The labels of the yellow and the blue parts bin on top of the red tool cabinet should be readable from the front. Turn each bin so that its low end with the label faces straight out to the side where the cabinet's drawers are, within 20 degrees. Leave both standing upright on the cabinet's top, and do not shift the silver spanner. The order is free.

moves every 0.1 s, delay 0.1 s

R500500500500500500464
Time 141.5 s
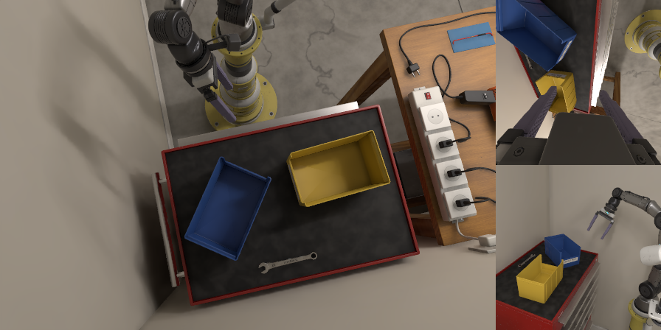C583 R491697310538589473490532594080e490655395

R499502496498498502500
R496504490496495506500
R494507483494493509500
R492509479492491511500
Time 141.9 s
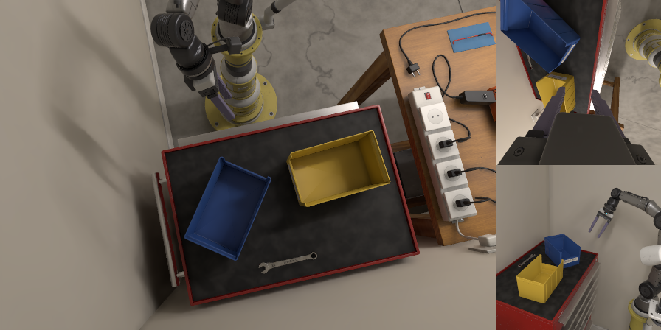C583 R490698307534590471484536592044e490655394

R491510477492489513500
R491510476492489514500
R492510476493489514500
R491510476493489514500
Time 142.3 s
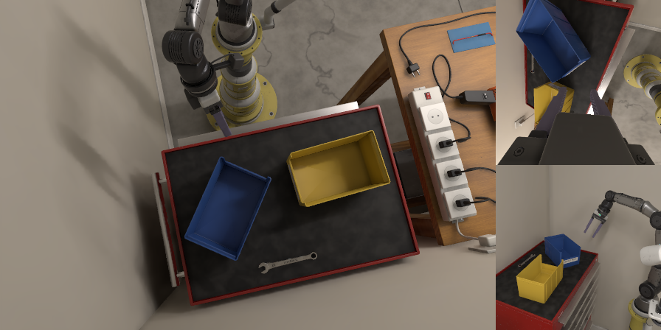C583 R487703296521591465462541583044e489655389

R491511477493489514500
R492511477494489514500
R491511477495490514500
R491512477495490514500
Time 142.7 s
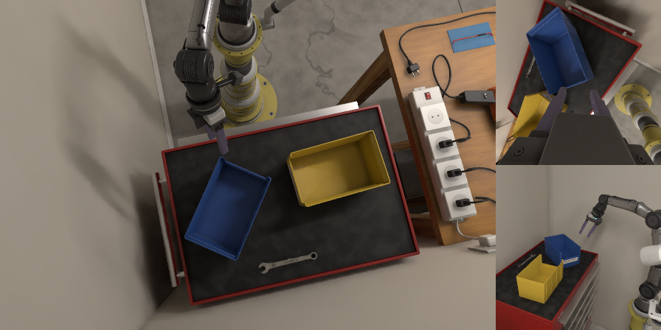C583 R483708286508591459440537571044e489656384

R492512478496489515500
R492512478497489516500
R491512478497489515500
R492513479497490515500
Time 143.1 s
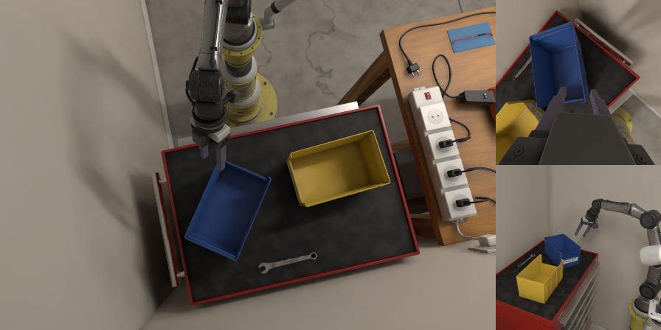C583 R479713276494589454422525557044e489658378

R492515480498490515500
R492514480498490515500
R494512483499491513500
R495509488500494511500
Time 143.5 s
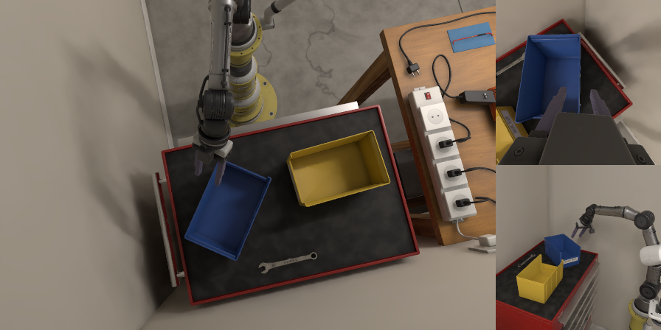C583 R476719267482585450410507544044e490660372

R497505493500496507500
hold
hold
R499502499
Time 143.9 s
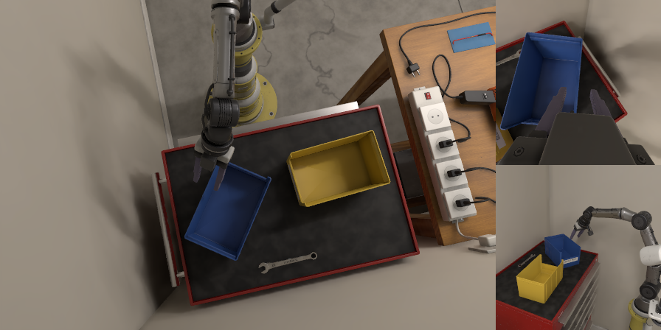C583 R475721264478583449408499539044e491661369

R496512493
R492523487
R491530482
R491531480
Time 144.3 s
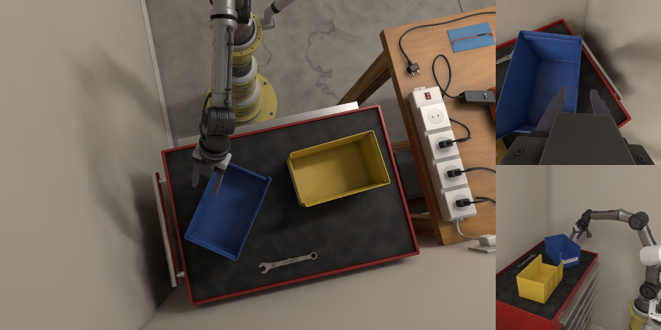C583 R472728260478583449408500539044e490663365

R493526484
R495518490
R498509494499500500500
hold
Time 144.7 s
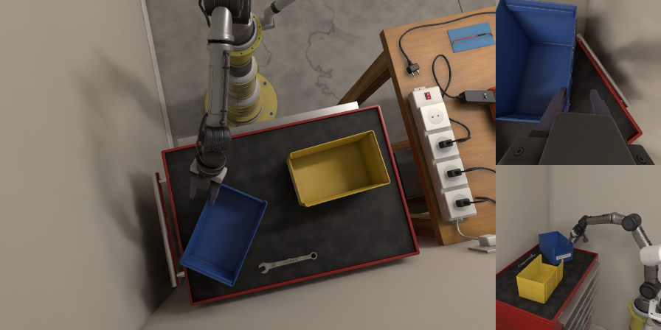C583 R470738254478583449408500539044e489667357

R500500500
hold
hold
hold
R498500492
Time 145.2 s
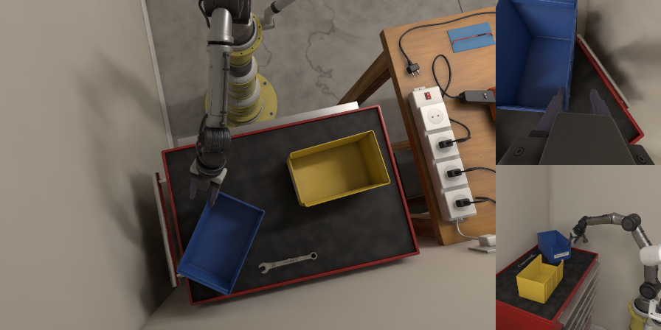C583 R470738254478583448408500539044e488667356

R497500484
R496500480
R496500480
R496500480
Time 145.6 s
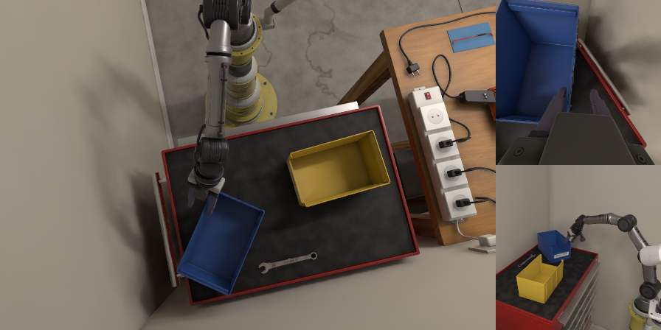C583 R468738247478583449408500539044e488670351

R496499479
R496500479
R496500480
R496500481
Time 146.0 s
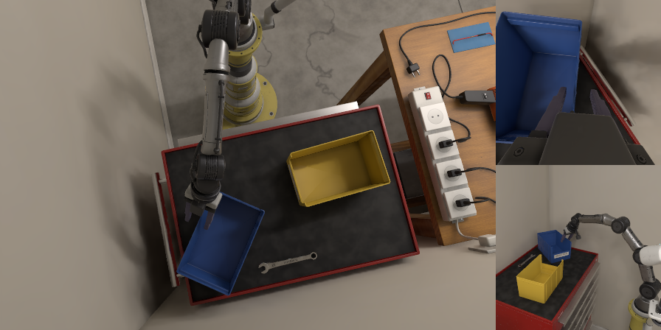C583 R467738238478583449408500539044e487675343

R496500484
R498501490
hold
hold
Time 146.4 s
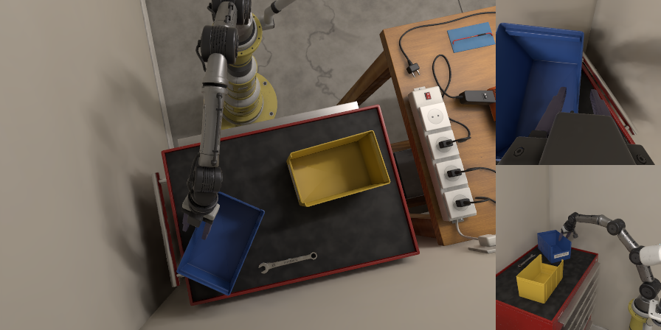C583 R466738232478583449408500539044e486680337

hold
R500500500500500500460
R500500500500500500460
R500500500500500500463
hold
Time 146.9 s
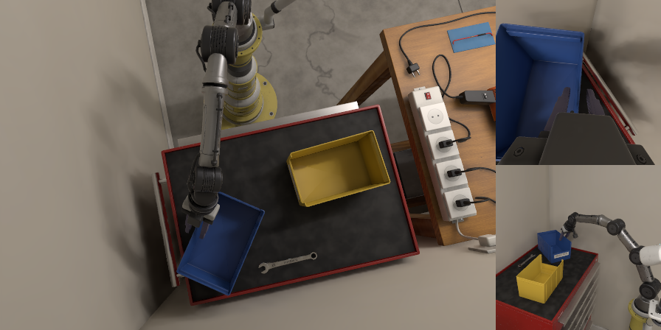C583 R466738232478583448408500539023e486680337

hold
hold
R499500501
R499494500
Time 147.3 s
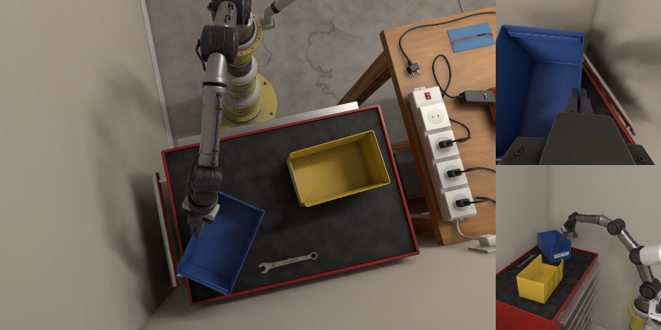C583 R466738232479583448408501539003e486679337

R500488500
R501484500
R500484499
R500488500
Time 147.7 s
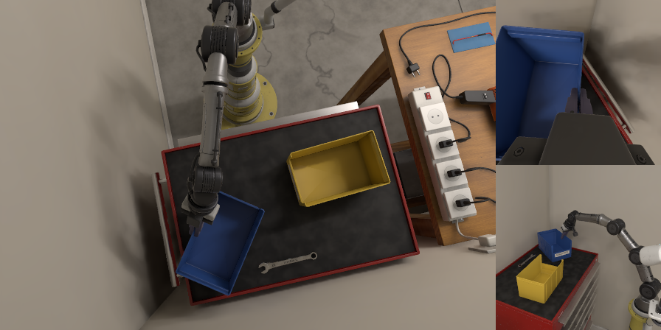C583 R466735232478583449408499539003e486679337

hold
hold
R501499500499500499500
hold
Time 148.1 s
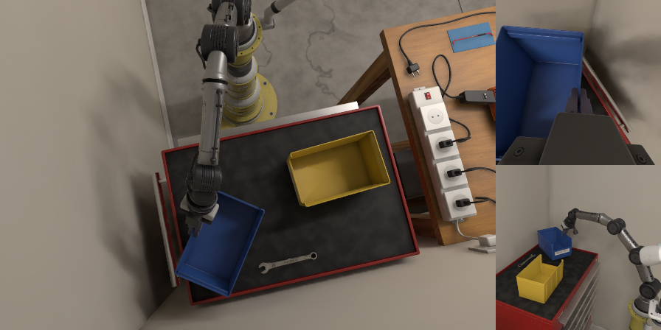C583 R466732232478583449408499539003e486679337

hold
R501499502499496499500
R501499505499490499500
R502499508500486499500
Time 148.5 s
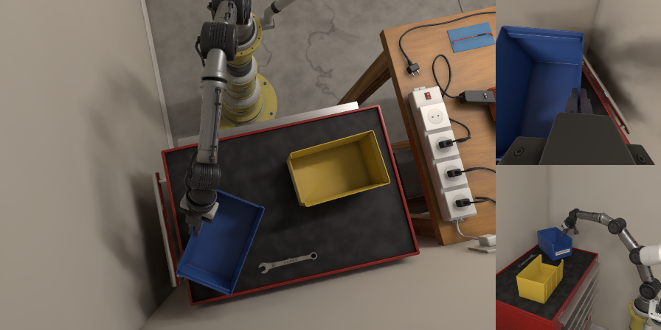C583 R466732233481583447406500535003e486678338

R504498509500484499500
R505498510499483500500
R506499510499483500500
R506500510500483499500
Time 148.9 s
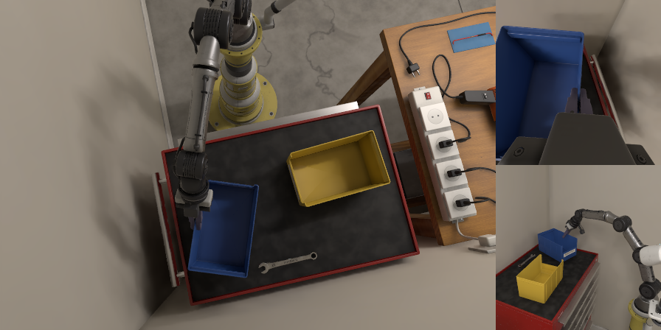C583 R468732237494583444400500510003e483674344

R507500510500483499500
R507506510500484500500
R507513509500486500500
R504514505500491499500
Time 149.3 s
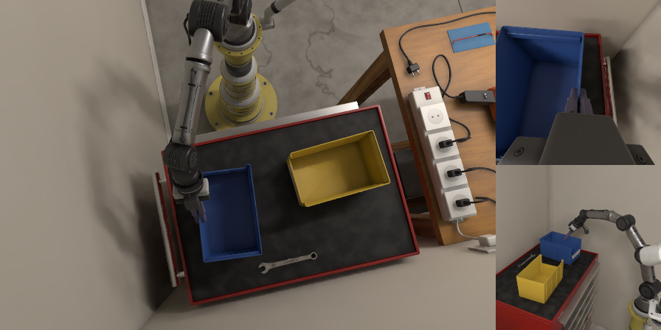C583 R471734242509583445401500484003e481673347

R501511502
R501506501
R500502500500500500500
R500501500
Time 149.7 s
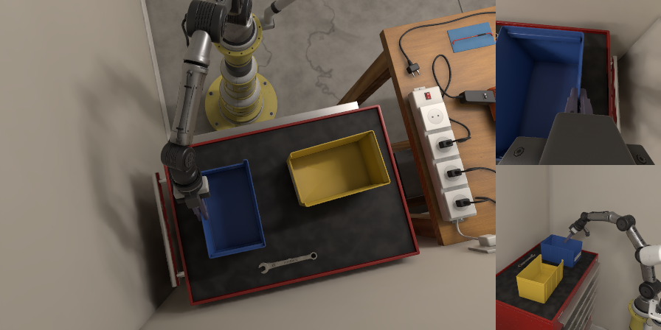C583 R471738242513583445402501479003e480673347

hold
R500502500500500502540
R500501501500500502540
R500498502500500501533
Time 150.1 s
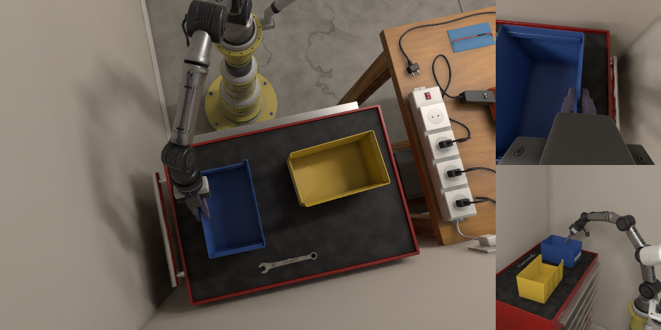C583 R471738242512583445402500479018e480673347

R498488507500500500500
R498479514500499500500
R502474519500494500500
R507474521501488500500
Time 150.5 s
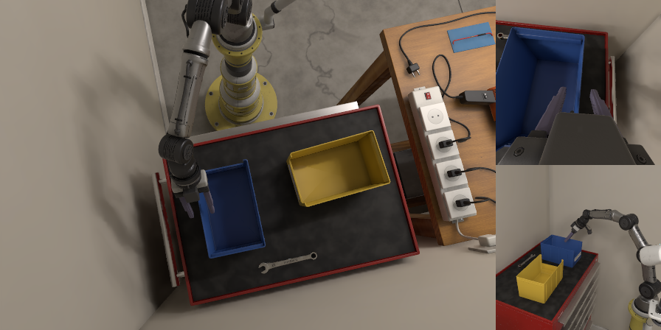C583 R471732247513583445403500477044e480671350

R514480520501484500500
R521486518500482500500
R527490518500481500500
R531491518500481500500
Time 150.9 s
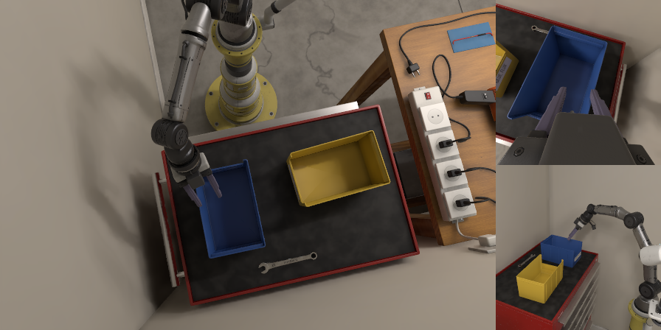C583 R478724255525583450411500454044e480667356

R535493519501481500500
R538493521501481500500
R542494521501481500500
R543495522500481500500
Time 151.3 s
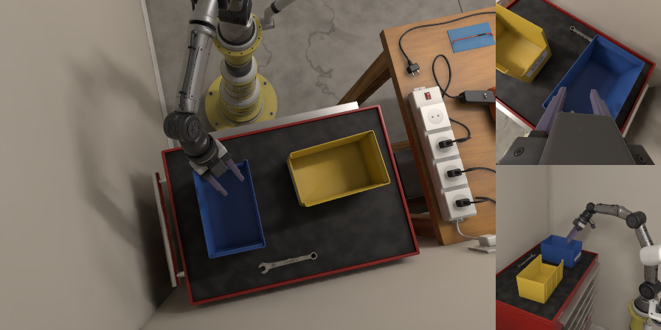C583 R494720264538583460428500430044e483665360

R544497522500481500500
R545496521500481500500
R545498521501481500500
R544499521501481500500
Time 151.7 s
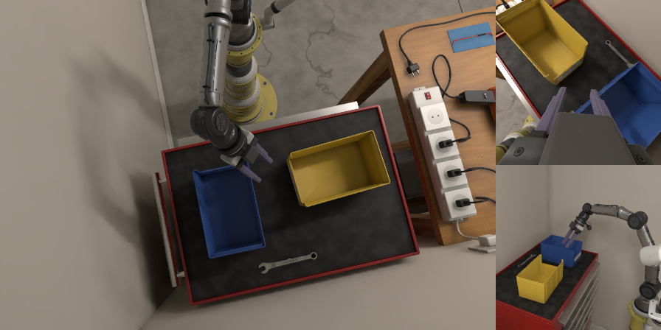C583 R514719274547584473451499413044e488663364

R543499520500481500500
R541499519500481500500
R538500518501481500500
R535502517501481499500
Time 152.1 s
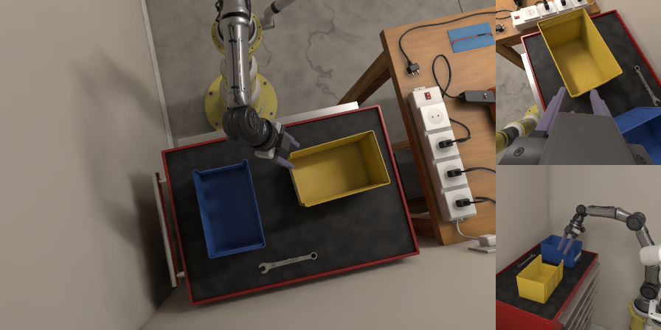C583 R532718283553584488479499402044e493663363

R531503515500481499500
R527503513500481500500
R522503510500481500500
R517504508500482500500
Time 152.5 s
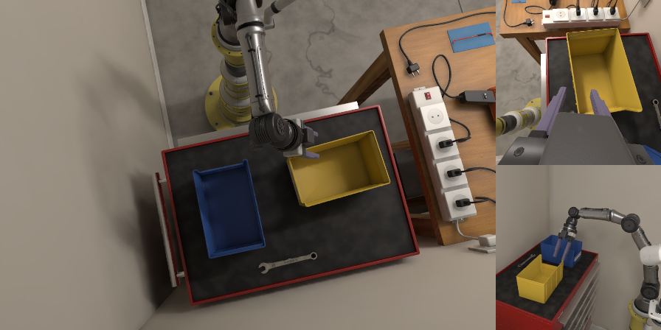C583 R546720289554584504508500400044e498665359

R510504506500486500500
R504503503500490500500
R502502501
hold
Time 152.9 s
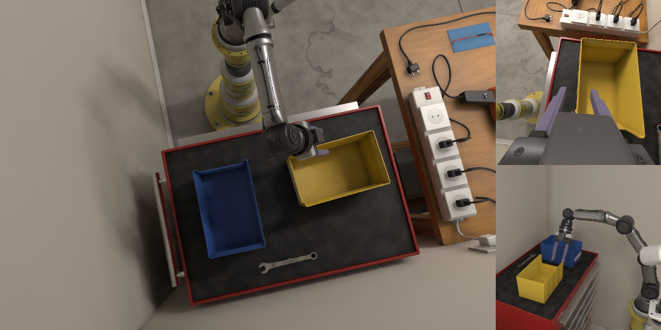C583 R549721291552584514527500404044e501668354

R500500500500500500500
hold
R501501500
R507511501
R515523502
R519531503
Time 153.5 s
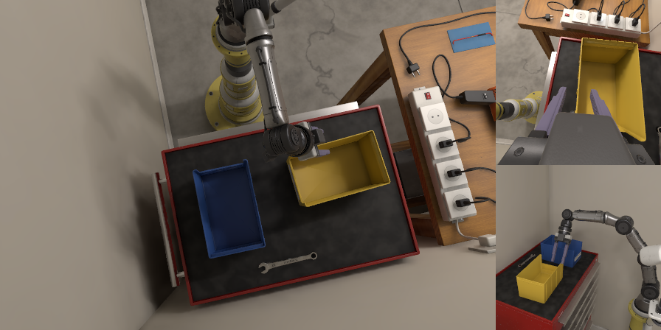C583 R551723292552584515527500404044e502668354

R520533504
R516527504
R512518503
R506509502
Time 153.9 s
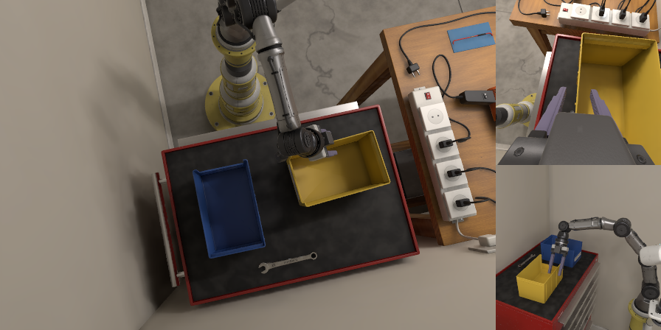C583 R559736293552584515527500404044e505670353

hold
R500500500
hold
R500500500500500500460
R500500500500500500460
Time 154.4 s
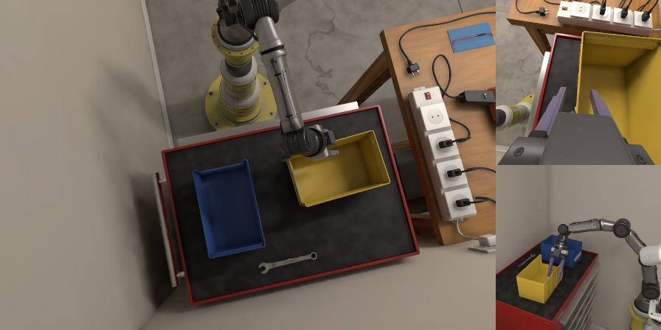C583 R560739294552584515527500404044e506671353

R500500500500500500461
hold
hold
hold
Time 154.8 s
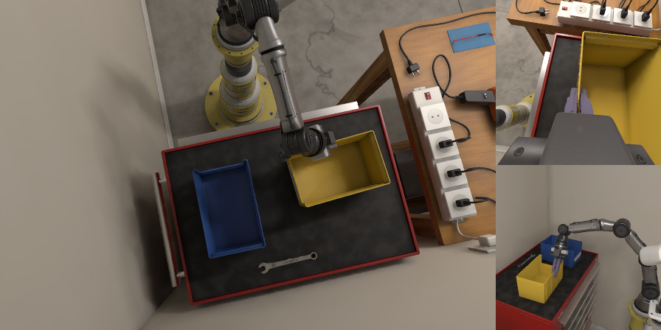C583 R561738294552584514527499404003e506671353

R500500501
R500495500
R500488500
R500484499
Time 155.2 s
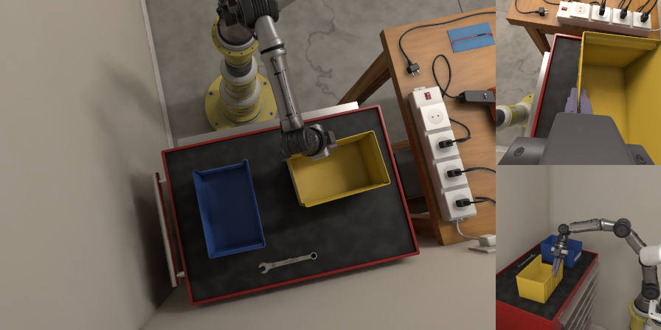C583 R560738294552584515527500404003e506670353

R500485500
R500490500
hold
R500498499499500499500
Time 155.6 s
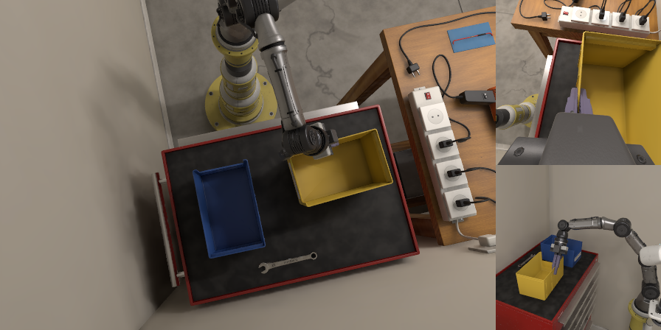C583 R560733294551584515527501404003e506670353

hold
R500499499499501499500
R503498500499505499500
R506498500499510500500
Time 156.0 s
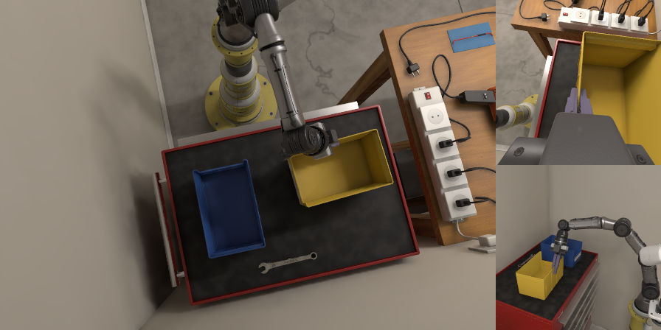C583 R561733294552584515527500404003e506670353

R509499500499514500500
R511499499499517500500
R512499499499518499500
R511499498499518499500
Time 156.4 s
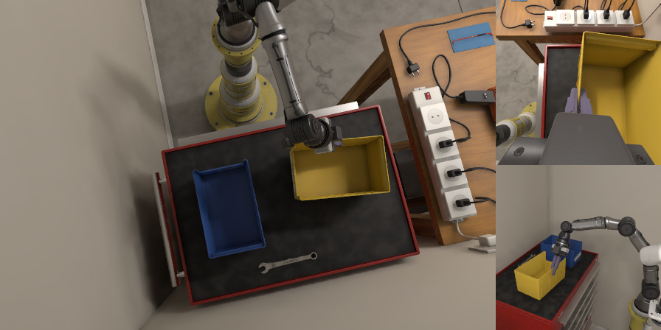C583 R564732294554584503506500400003e506667359

R511499497499518500500
R511498496499517500500
R511498495500517499500
R510499494500518500500
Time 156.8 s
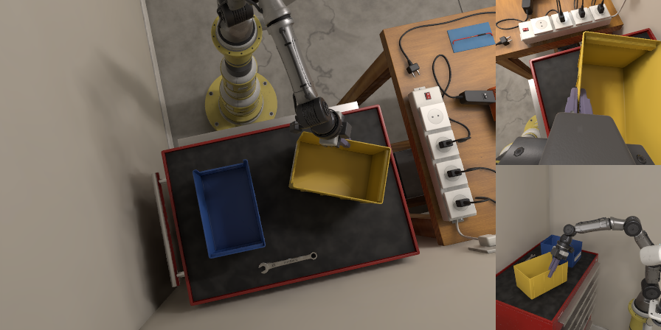C583 R569732293553584488478500402003e507665365

R510499494499518500500
R510498494499517500500
R509499493499517500500
R508499492499518500500
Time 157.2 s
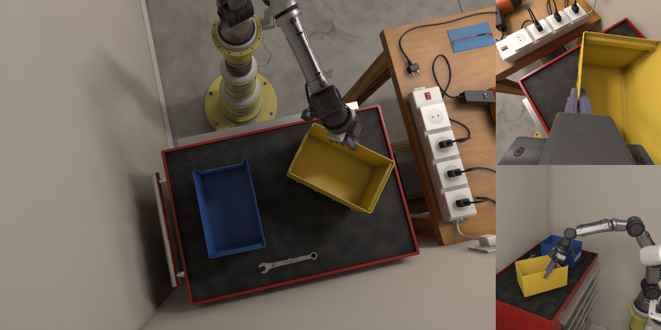C583 R574732290548584474452500412003e509664368

R508499491499518500500
R508499491499518500500
R507499491500518500500
R506498490500518499500
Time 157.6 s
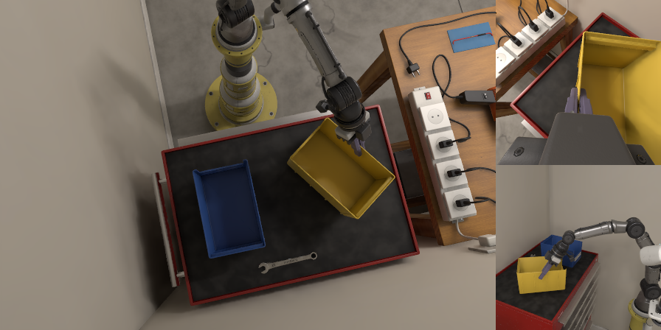C583 R578733286538584462430499429003e513664369

R505499489499518500500
R504499489499518500500
R504500489500518500500
R503501489500518500500
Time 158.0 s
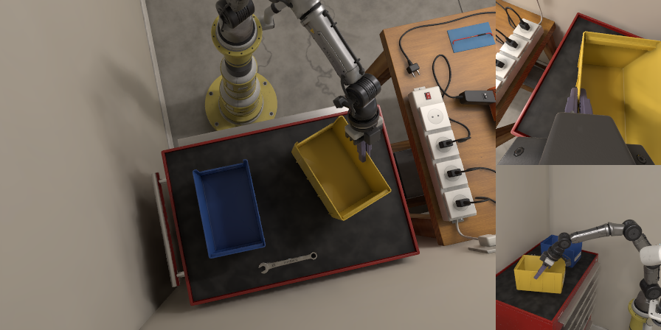C583 R580732282526584453413500451003e518666367

R502506489499517500500
R501512490499515500500
R500514494499509500500
R500512498500503501500
